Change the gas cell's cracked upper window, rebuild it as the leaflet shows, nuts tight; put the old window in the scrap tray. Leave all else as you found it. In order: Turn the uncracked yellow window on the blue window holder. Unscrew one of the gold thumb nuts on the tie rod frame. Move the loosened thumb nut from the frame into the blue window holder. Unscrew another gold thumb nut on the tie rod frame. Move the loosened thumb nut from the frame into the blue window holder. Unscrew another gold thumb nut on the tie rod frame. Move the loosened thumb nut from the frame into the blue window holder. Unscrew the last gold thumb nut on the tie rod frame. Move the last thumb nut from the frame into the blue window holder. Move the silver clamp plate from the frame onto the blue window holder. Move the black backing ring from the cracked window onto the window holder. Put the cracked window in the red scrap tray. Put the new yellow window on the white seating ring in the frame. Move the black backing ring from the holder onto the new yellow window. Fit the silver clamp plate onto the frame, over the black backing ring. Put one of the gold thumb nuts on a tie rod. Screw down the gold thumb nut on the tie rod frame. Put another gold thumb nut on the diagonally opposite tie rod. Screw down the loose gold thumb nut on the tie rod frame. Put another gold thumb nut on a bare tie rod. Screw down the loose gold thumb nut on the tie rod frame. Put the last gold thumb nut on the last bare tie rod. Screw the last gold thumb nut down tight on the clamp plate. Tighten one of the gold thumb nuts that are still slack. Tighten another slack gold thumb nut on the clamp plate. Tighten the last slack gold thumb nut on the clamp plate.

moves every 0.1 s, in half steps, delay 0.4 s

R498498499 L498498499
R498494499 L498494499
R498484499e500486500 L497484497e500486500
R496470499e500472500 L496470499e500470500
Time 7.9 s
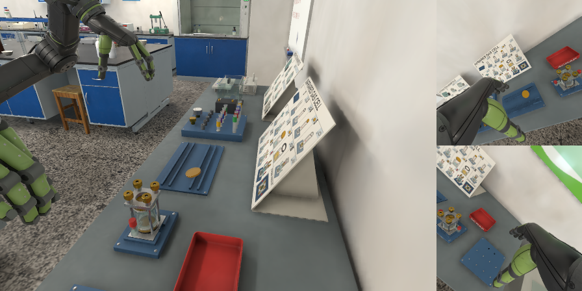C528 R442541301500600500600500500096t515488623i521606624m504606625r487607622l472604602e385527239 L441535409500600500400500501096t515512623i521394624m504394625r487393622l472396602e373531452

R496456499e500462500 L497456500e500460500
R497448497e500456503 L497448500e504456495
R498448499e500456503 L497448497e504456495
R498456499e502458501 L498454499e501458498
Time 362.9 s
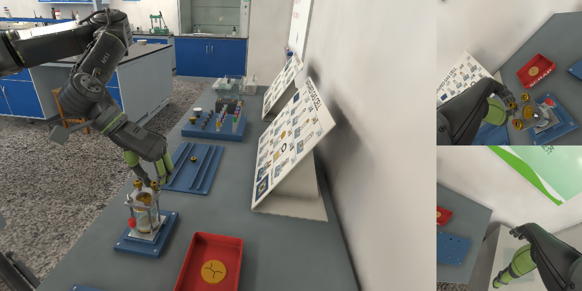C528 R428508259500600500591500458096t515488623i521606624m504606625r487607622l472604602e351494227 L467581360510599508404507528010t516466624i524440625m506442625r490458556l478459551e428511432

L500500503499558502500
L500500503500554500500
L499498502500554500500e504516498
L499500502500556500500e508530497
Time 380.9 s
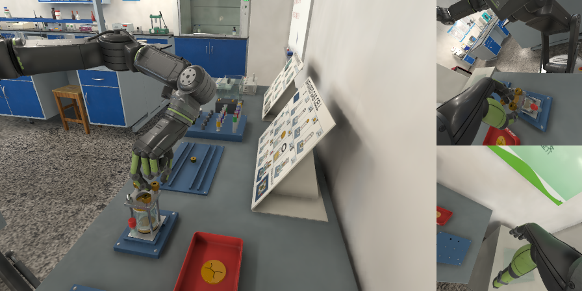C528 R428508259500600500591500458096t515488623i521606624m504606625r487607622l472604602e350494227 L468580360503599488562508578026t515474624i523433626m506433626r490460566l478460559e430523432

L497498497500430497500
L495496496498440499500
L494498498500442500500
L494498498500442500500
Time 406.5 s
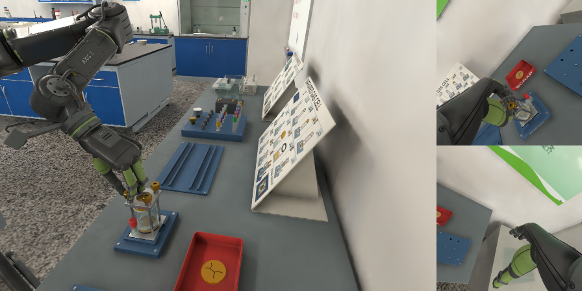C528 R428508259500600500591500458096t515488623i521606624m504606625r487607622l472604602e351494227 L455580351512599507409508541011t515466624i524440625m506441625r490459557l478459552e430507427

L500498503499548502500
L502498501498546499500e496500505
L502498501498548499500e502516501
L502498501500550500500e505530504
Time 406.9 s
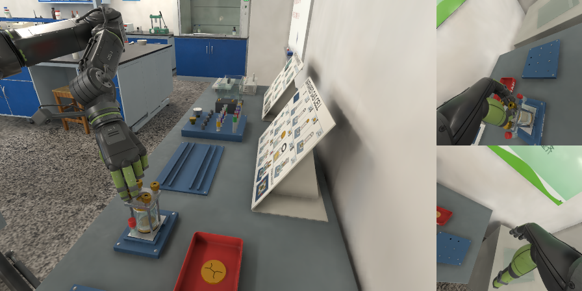C528 R428508259500600500591500458096t515488623i521606624m504606625r487607622l472604602e351494227 L455580352513599499451508587011t515466624i524440625m506441625r490457556l478459551e419509443

L502498501500552500500e510538498
L502498501500556500500e514538493
L502498501500556500500t499485495e520536483
L502498501500568500500e530536468
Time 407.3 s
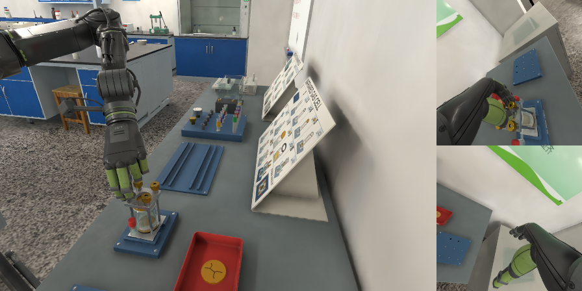C528 R428508259500600500591500458096t515488623i521606624m504606625r487607622l472604602e351494227 L456580352512599493485508598011t516466624i524440625m506441625r490457556l478459551e419512444

L502498501500590500500
L501498498500608500500
L501498498500616500500
L500498497500618500500
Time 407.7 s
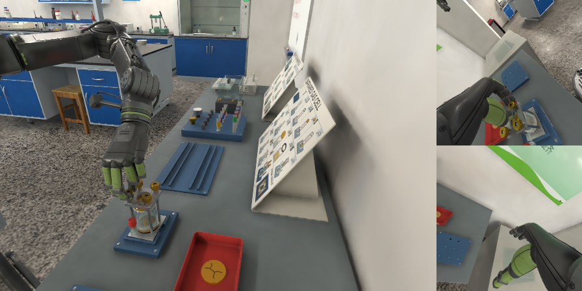C528 R428508259500600500591500458096t515488623i521606624m504606625r487607622l472604602e351494227 L456580352508599489529509595011t515466624i524440625m506441625r490457556l478459551e423520441

L500498497501618498500e547498379
L500498497501608498500e535486383
L498498499503590500500
L497496500504562498500t499492498i499505499m500504499
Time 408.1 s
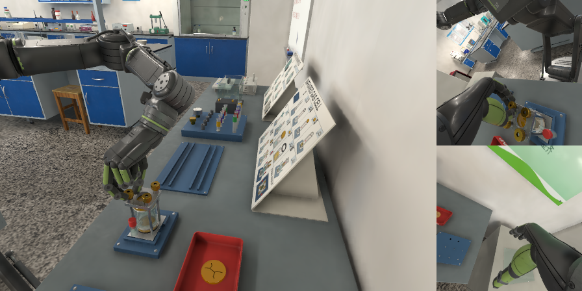C528 R428508259500600500591500458096t515488623i521606624m504606625r487607622l472604602e351494227 L456580351497599485590509542011t515465624i524439625m506441625r490457556l478459551e435524421

L499496502504532498500t500499500i500501500m500501500
L499498502503512500500t500502500i500498500m500498500
Lt500504500i500496500m500496500
Lt500505500i500494500m500494500r500501502l500501502
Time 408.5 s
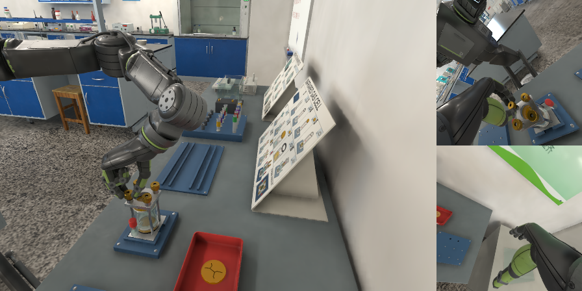C528 R428508259500600500591500458096t515488623i521606624m504606625r487607622l472604602e351494227 L456580351489599490597509478011t515466624i524439625m506440625r490457556l478459551e440522403

Lt500505500m500494500r500503503
Li500498500m500497500r500502506l500502505
L496496502500490500500r500501504l500501503
L496494502500468500500r500500503
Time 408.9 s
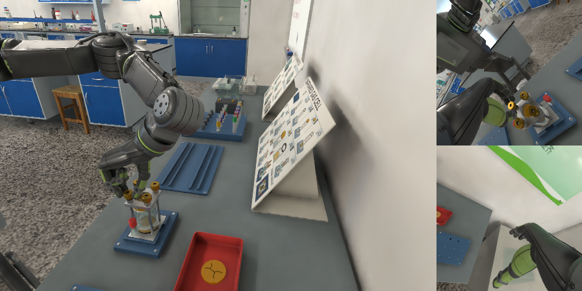C528 R428508259500600500591500458096t515488623i521606624m504606625r487607622l472604602e351494227 L456580351488599492596509473019t515470624i524435625m506436625r490457556l478459552e441522401

L496492505500440500500r500500502l501500502e491498550
L496490505498412499500r500500502e483492578
L496492505498396499500r500500502e469498603
L495494506500388500500r500500502l500500502e460498608
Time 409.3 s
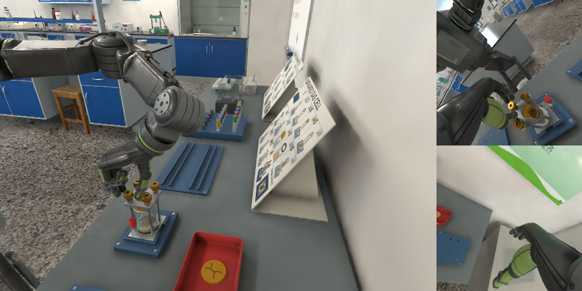C528 R428508259500600500591500458096t515488623i521606624m504606625r487607622l472604602e351494227 L456580351489599491598509483025t515473624i524433626m506433625r490460562l478460556e440522404

L495494503500386500500r500500502e448496609
L494498500497388500500
L496498499497398500500
L496496499498412499500e455484559
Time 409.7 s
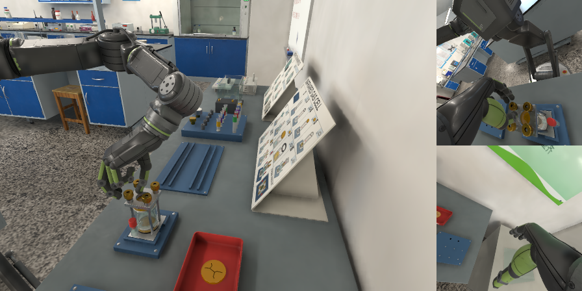C528 R428508259500600500591500458096t515488623i521606624m504606625r487607622l472604602e351494227 L456579352499599487584508554025t515473624i524433626m506433625r490460564l479461558e434521424

L494496498498424499500
L494498498498432499500
L496498499500438500500
L496496499500440500500e491482508
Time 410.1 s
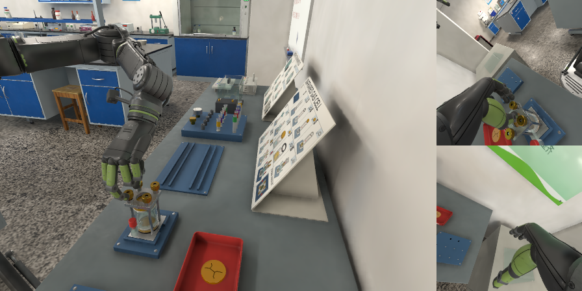C528 R428508259500600500591500458096t515488623i521606624m504606625r487607622l472604602e351494227 L456579352508599490524508597024t514472624i524433626m506433625r490460566l478461559e422520442

L495496496500442500500
L495496496498442499500
L497498497500438500500
L497498497500434500500
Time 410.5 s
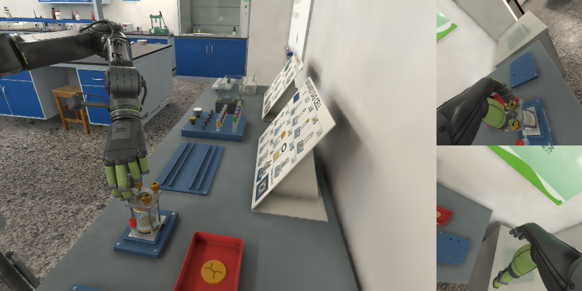C528 R428508259500600500591500458096t515488623i521606624m504606625r487607622l472604602e351494227 L456579352512599495476508597025t515473624i524433626m506433625r490460566l478461559e418517446

L498498496500432497500e533490462
L500496494500420497500
L500496494500404500500e561478405
L498498496500392500500
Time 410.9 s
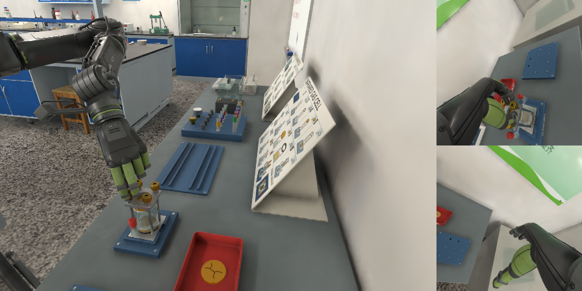C528 R428508259500600500591500458096t515488623i521606624m504606625r487607622l472604602e351494227 L455579352513599501435507576025t515473624i524433626m506433625r490460566l478461559e420516444

L500498497501388498500e558488368
L498498496503388500500e546492370
L498498496502388501500e528476376
L498500499502388501500e511456383
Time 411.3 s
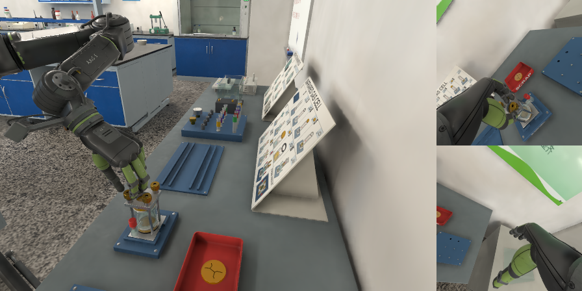C528 R428508259500600500591500458096t515488623i521606624m504606625r487607622l472604602e351494227 L456579352510599509402508517025t515473624i524433626m506433625r490460566l478461559e432513426

L500500500502388501500e500452397
L500502503502388501500e495468414
L500502503502388501500t500497500i500504500m500504500e497490434
L502502501502416501500t500496500i500506500m500505500e498500459
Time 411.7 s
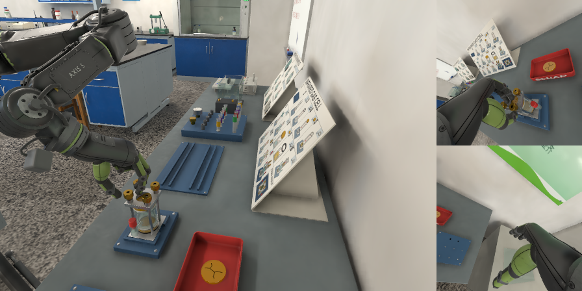C528 R428508259500600500591500458096t515488623i521606624m504606625r487607622l472604602e351494227 L456579351500599513421508439025t515473624i524433626m506433625r490460566l478461559e439508400

L500502500499452502500t500496500m500505500e498498475
L497500503499478502500t500496500i500506500m500506500
Lt500497500i500506500m500506500
Lt500501500i500503500m500503500
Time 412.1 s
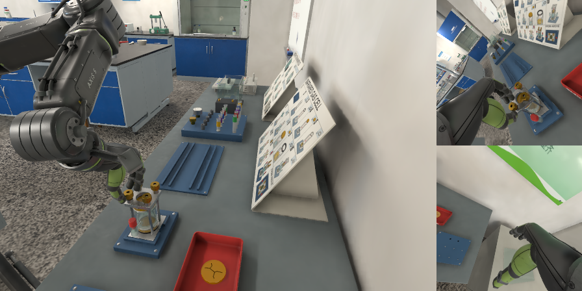C528 R428508259500600500591500458096t515488623i521606624m504606625r487607622l472604602e351494227 L456580351490599511486509401020t515471624i524436626m506436626r490460566l478461559e439504386

Lt501494498i499502498m500502498
L498498499500502500500t501487496i498505497m499504497r500500497l501500498
L498498499500522500500t502482494i498507497m499506496
L497498500498550499500t501484495r500500497l501500497e495480503
